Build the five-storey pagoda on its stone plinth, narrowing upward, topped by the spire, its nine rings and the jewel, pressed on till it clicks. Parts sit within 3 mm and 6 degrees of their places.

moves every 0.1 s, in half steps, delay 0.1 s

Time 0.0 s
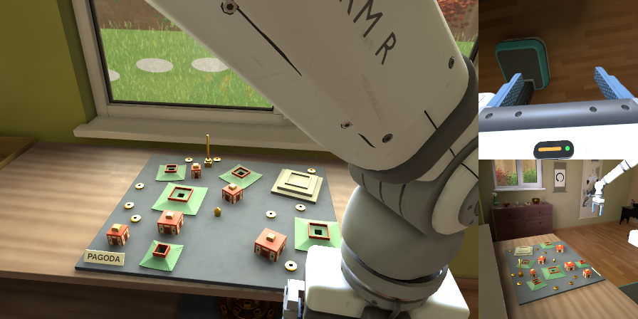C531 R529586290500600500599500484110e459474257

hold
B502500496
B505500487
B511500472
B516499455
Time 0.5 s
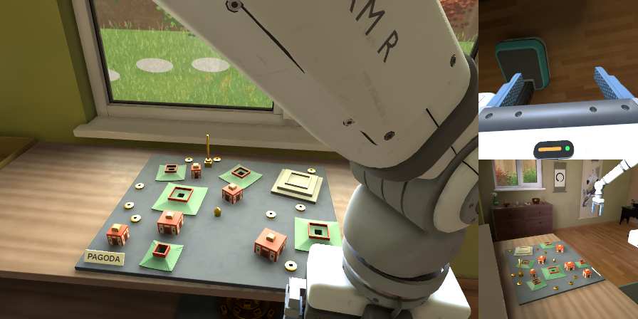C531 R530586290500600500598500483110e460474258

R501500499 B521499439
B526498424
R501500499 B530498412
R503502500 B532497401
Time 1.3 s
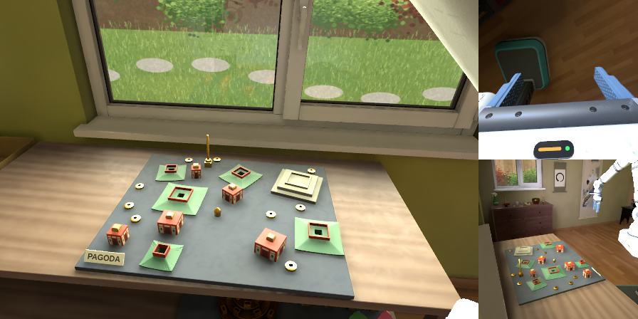C531 R555586271499600500585500447110e477474267

B527494409
B525490428
R510506502 B520491447
R494498502500498500500 B513492461
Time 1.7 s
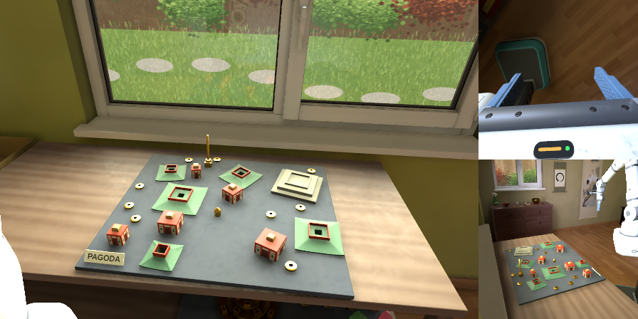C531 R562587253499600500570501429110e485474267

R493494501 B509489481
B505488494
R500500503 B504488503
B506488514
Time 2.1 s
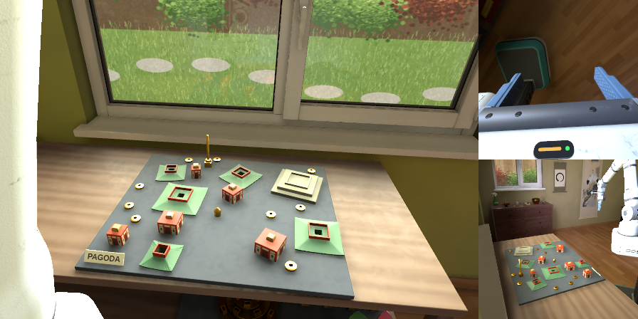C531 R562586252500600500568500427110e487474268

B509488529
R504502502 B513489549
B517489570
R500500503 B520491590
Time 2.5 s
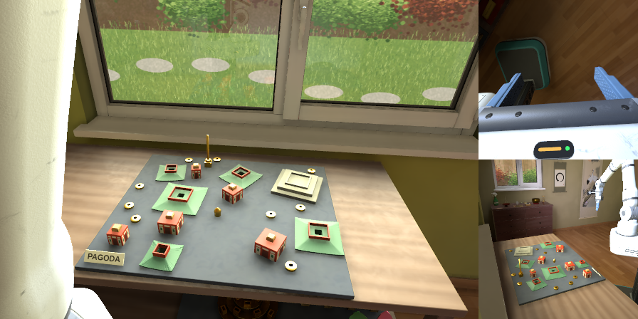C531 R566586260500600500571500430110e490474273

R500500503 B523492608
R501500504 B525493623
R500500503500498500500 B526494633
B528496640
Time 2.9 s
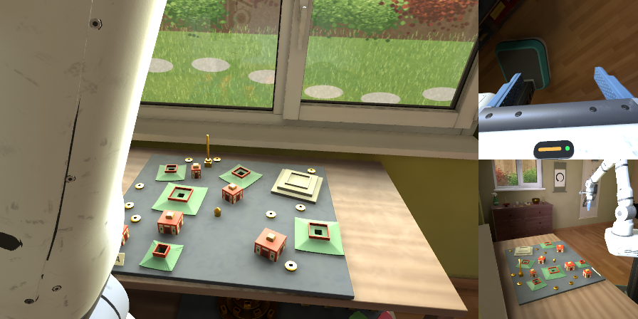C531 R572586284499600500581500441110e494474283

B528498642
B527498640
B526500634
B527503620
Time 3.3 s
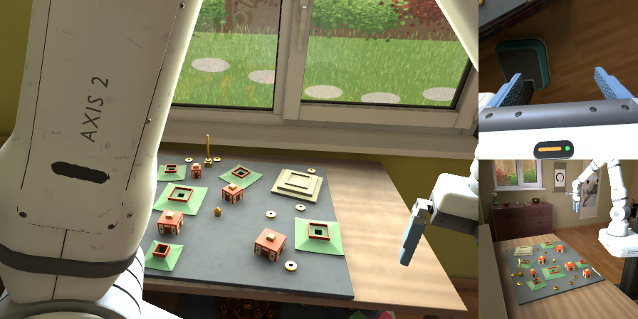C531 R570586325499600500594501466110e496474306

B523502609
B518502595
R503500495 B516506572
R496498504 B511506553
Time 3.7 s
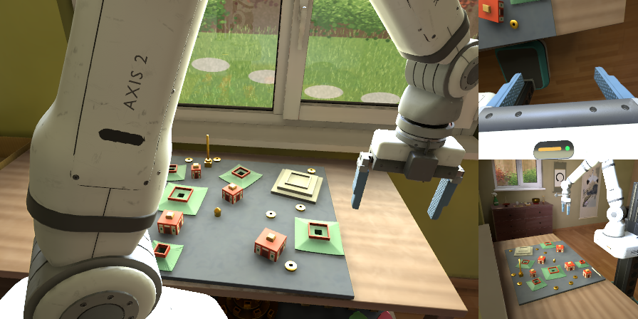C531 R564586352499600500599501484110e495474318

R502500496500502500500 B506506535
hold
R499500501
R501500499
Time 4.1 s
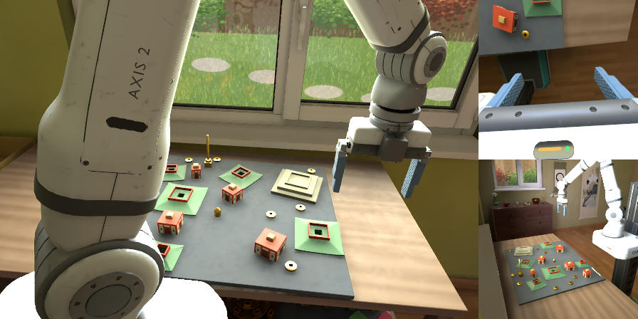C531 R560586362500600499600500490110e493474323

hold
hold
hold
hold
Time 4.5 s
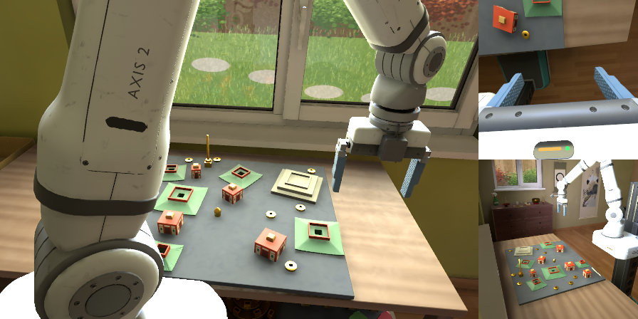C531 R560586362500600500600500491110e493474324

hold
hold
R501492513500500500460 B500500500
R501486528501500499460
R502496560503500500460
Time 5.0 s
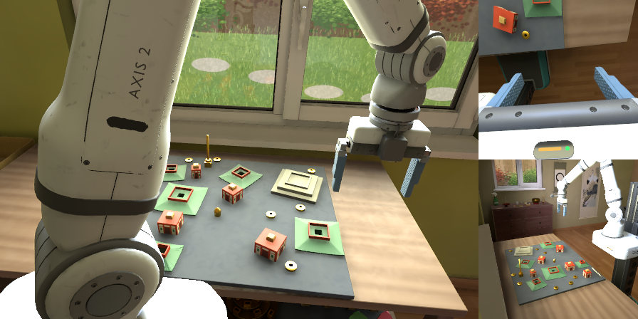C531 R560586362500600500600500491110e493474324

R505512587503500500460
R508526605503500500460
R507534608504500499460
R505540605506502500460
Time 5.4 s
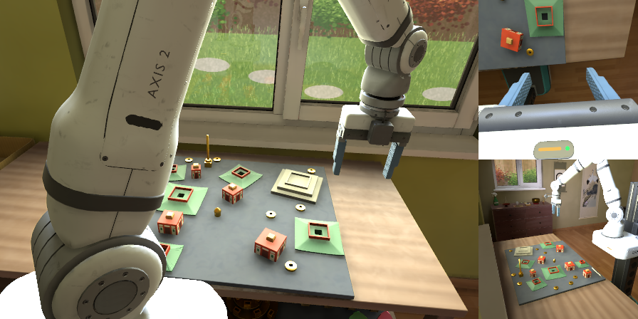C531 R561588382500600501600500491076e499479335

R505542605506502500466
R505544605504500499500
R506546604506500498500
R506548601
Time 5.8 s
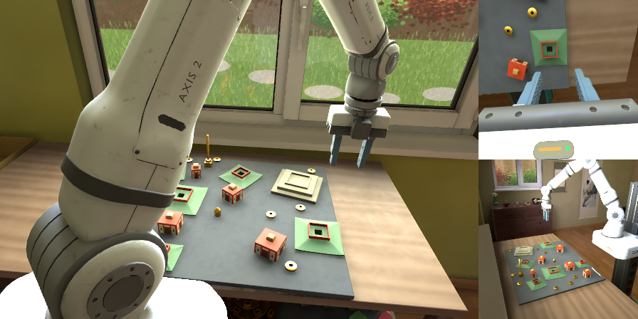C531 R562596401500600504599500490044e505485345

R506548601506500500500
R506550601506500500500
R505552600504502499500
R505552600506502498500
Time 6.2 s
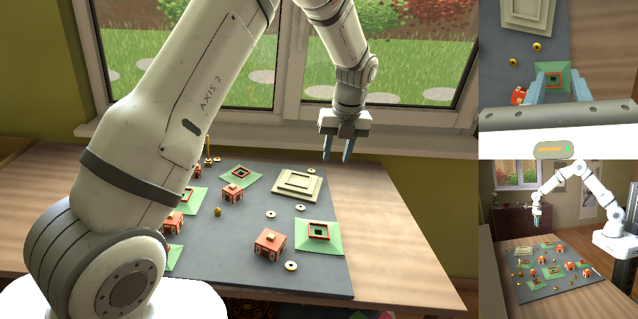C531 R563606422500600507599500490037e511496359

R505552600
R507554598506500500500
R507558598506500500500
R505558597507500499500
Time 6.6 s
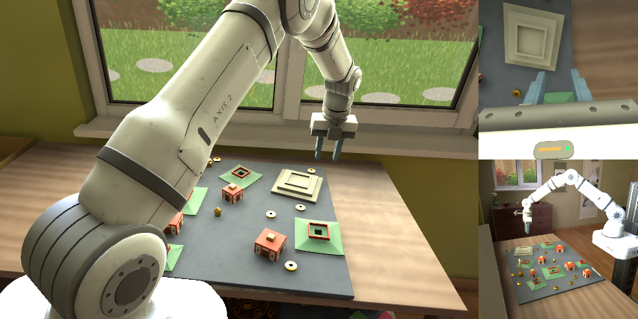C531 R563619446501600510599500489037e515516376

R505560594
R507562593504502499500
R507566590504502499500
R505564575506500498500
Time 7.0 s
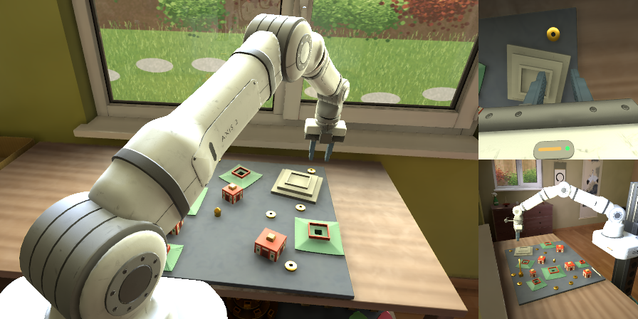C531 R564632465501599513599500488037e517539387

R505558557
R504544534504500499500
R502530514
R503514503
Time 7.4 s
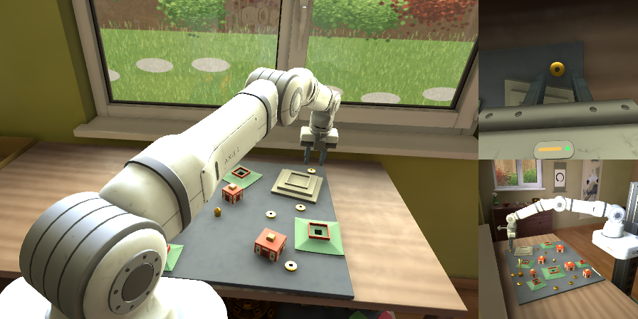C531 R564643475502599515599500488037e517554391

hold
hold
hold
hold
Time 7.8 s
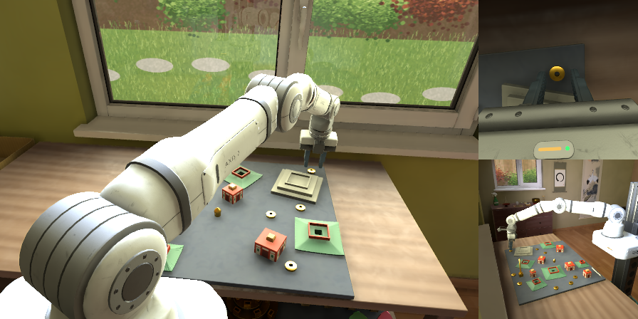C531 R565645476502599515599500488037e517556392

hold
R497510500
R494522500
R496528498
R500522500
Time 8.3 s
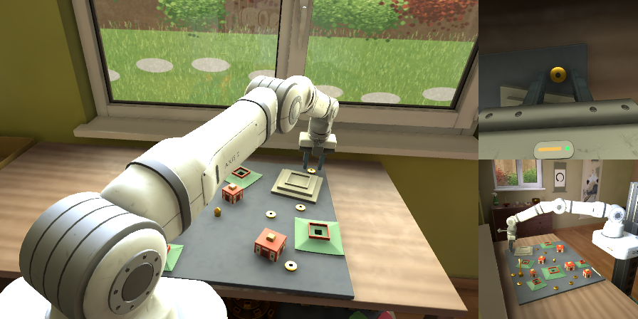C531 R564649476502599515599500488037e517558392

R500512500
hold
R500498500
R501498499500500500484
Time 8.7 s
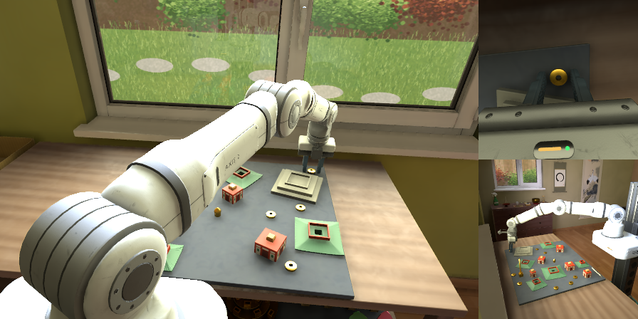C531 R564650476502599515599500488037e517559392

hold
hold
hold
hold
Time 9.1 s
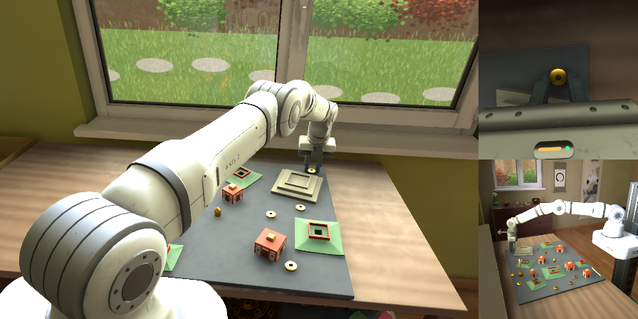C531 R564650476502599515599500488025e517559392

hold
R500500500500500500494
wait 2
R499486501
R494470502
R470454505
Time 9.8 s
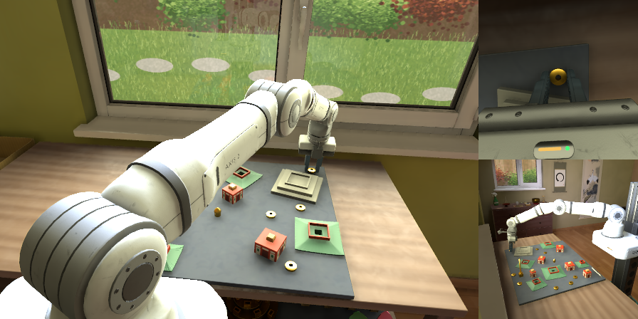C531 R564648476502599515599500488025e517559392

R444452509
R418462516
R405480520
R398498521
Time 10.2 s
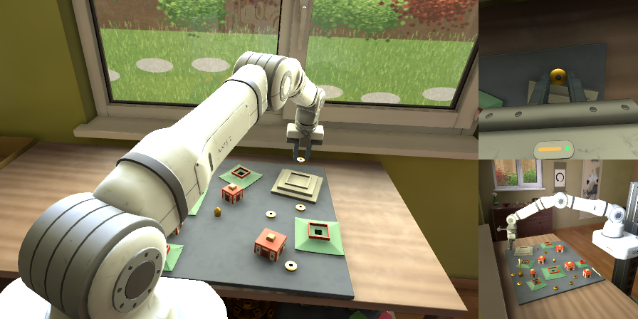C531 R549640479502599515599499488025e509544394

R402510519
R418526516
R440534513
R464534508
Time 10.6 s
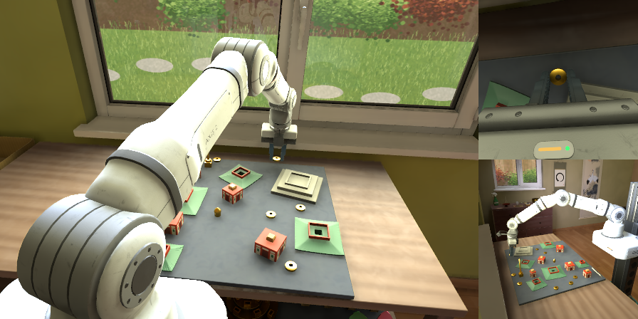C531 R531645483502599515599499488025e500542397

R484528503
R497522500
R500516500
R500508500
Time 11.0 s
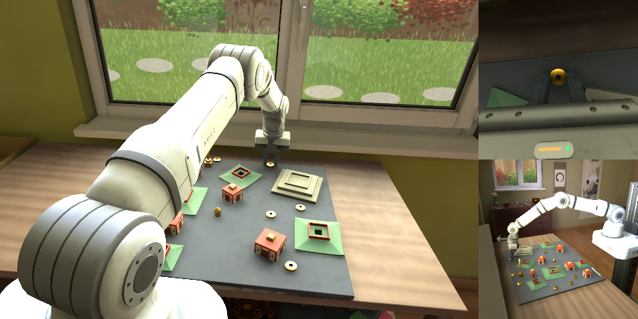C531 R529649483502599515599500488025e500544398

hold
hold
hold
R501498499500500500511
hold
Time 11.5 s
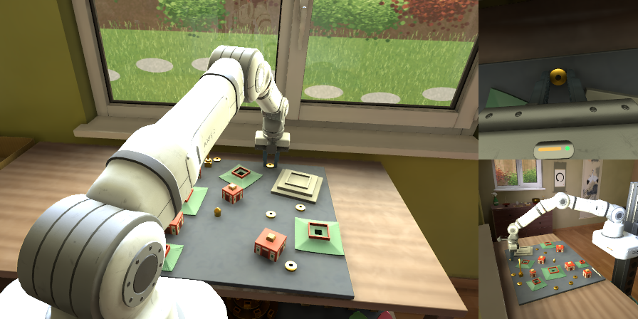C531 R529650483502599515599500488028e500545398

hold
hold
R500492500
R499478499
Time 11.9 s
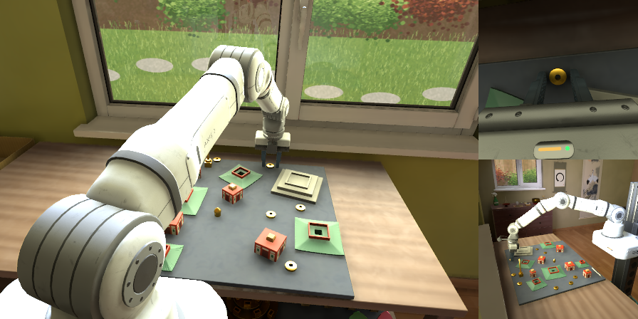C531 R529650483502599515599500488036e500544398

R498460483499504501500
R496448456499508501500
R493446426496510501535
R492452406496512501500
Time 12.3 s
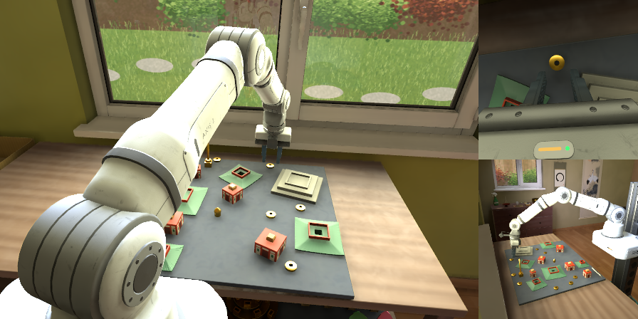C531 R529640475502599514599500484038e499530393

R491464396494512502500
R491472390494512502500
R490476389494514502500
R490478389494514502500
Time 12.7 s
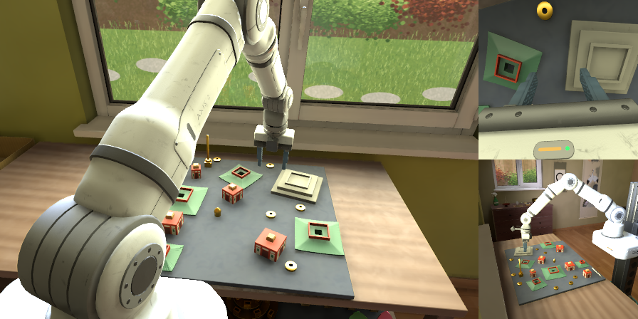C531 R527633453502599511597501475071e498512383

R490480389494512502500
R491484390493512501500
R490486389493512501500
R490490389494514502500
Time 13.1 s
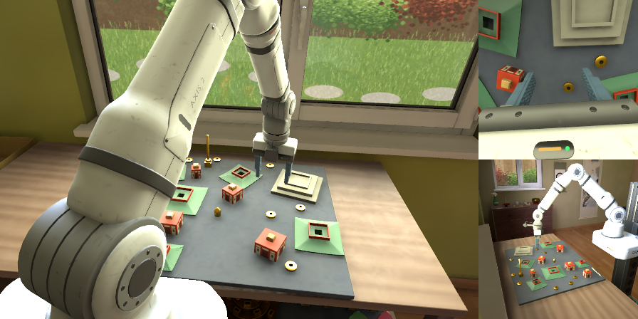C531 R525630429502600507594501466071e497499371

R491492388494514502500
R490496389494512502500
R488500390494512502500
R490506389494512502500
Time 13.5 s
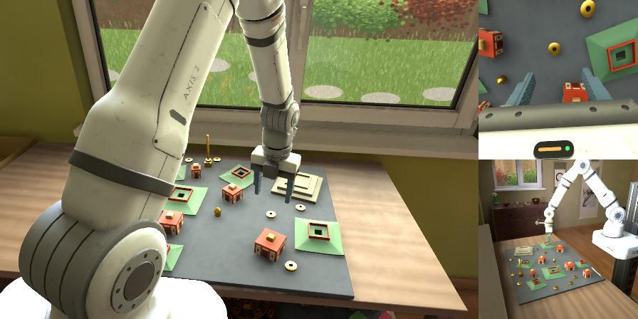C531 R523629409501600504591501458071e497492363

R491514399494512502500
R492524416496510501500
R494528442496508501500
R498528470
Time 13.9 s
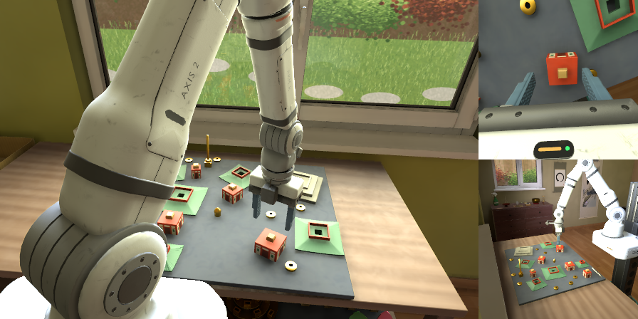C531 R522633388500600501587501451071e500489356

R499520490497502500500
hold
hold
R500500500
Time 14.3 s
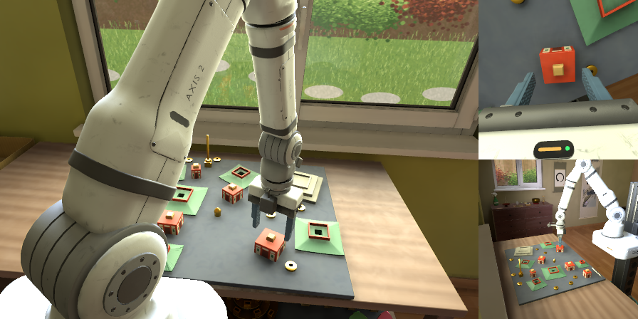C531 R521635387500600500586500450071e501490358

hold
R500508500
R501520501
R501536501
R500548500
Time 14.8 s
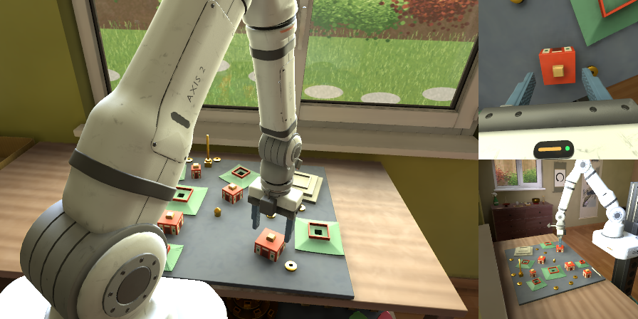C531 R522638387500600500586500450071e503493360

R500546500
R500532500
R500518500
hold
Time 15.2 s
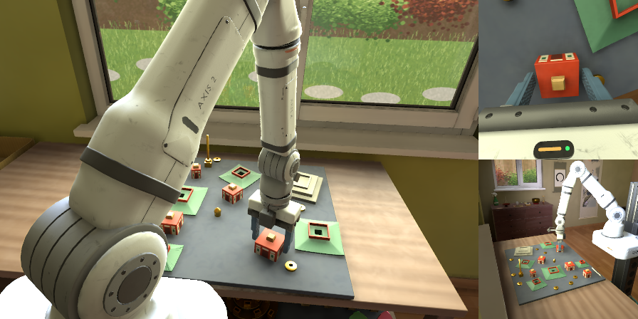C531 R522647387500600499586500450071e506498365

hold
R500498500500500500481
hold
hold
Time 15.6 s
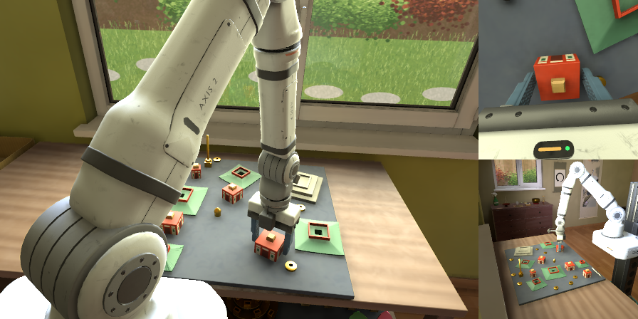C531 R522647387500600499586500450071e506498365

hold
hold
hold
hold
R500500500500500500493
R500500500500500500504
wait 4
R500484500
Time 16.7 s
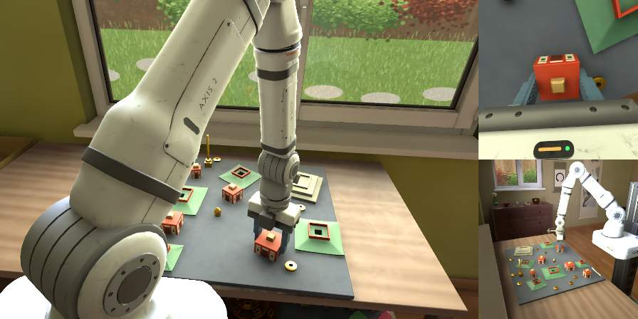C531 R522647387500600499587500450057e506498365

R502468506
R514452531501498499500
R525446558500496500500
R533450580500494500500
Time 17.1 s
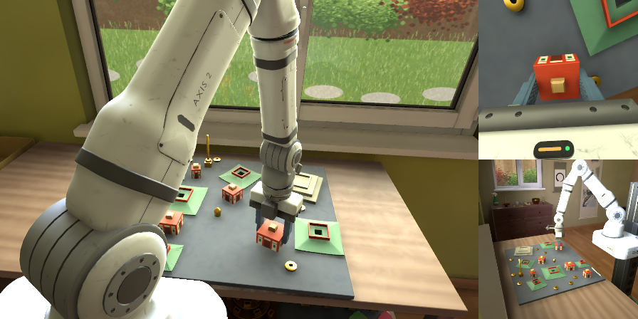C531 R524638393500600500587500451057e503494362

R538460592500494500500
R541472597500494500500
R542478599500494500500
R542484599501494501500
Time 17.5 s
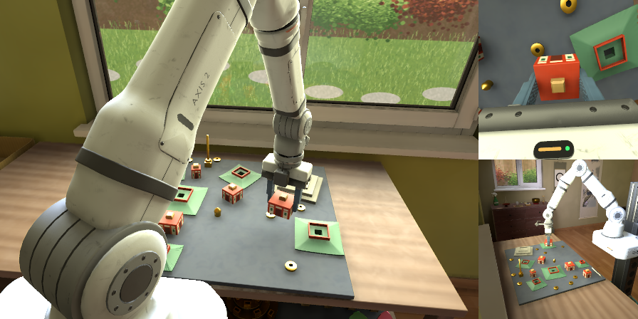C531 R532632413500600499589500455057e503497366

R542488599501494501500
R543494600501494499500
R542498602501494499500
R542504599500494500500
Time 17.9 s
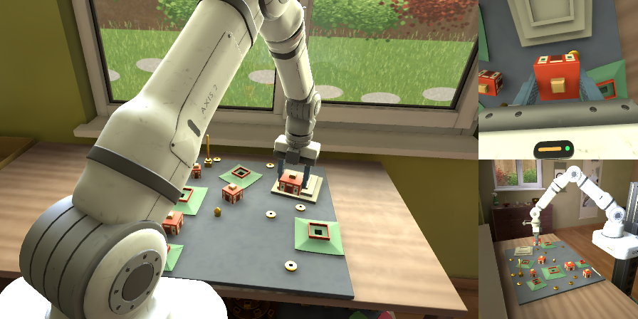C531 R540630432500600499591500458057e505505373

R541512595500494500500
R535522582501494499500
R526530565
R515530538501496499500
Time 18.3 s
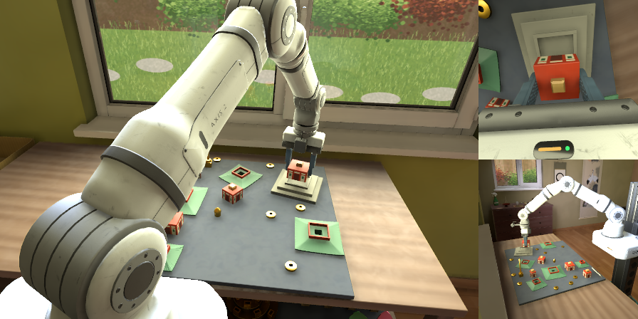C531 R548634450500600499593500462057e509520383

R508526515
R503512503
hold
R500500500
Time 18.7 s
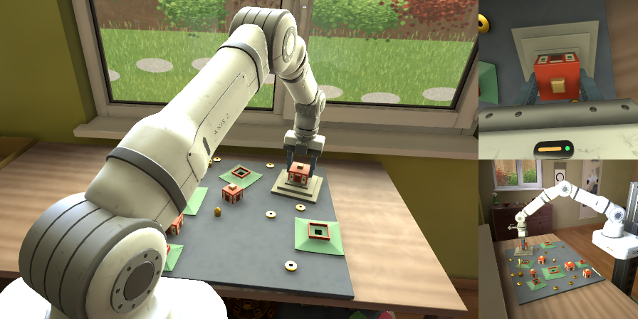C531 R549638454500600499593500463057e511527386

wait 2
R500504500
R500508500
R499510499
R499510499
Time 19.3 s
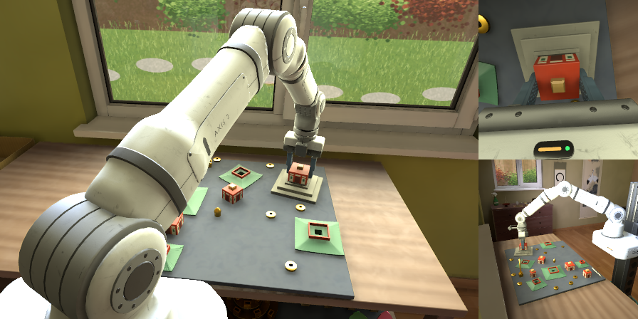C531 R549639454500600499593500463057e511528386

R500508500
R500508500
hold
hold
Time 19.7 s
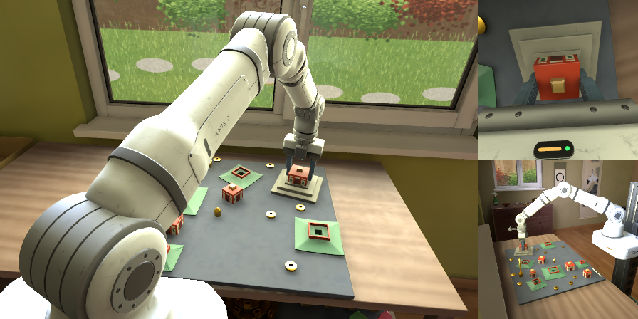C531 R549642454500600499593500463057e511529387

hold
hold
R500500500500500500511
hold
hold
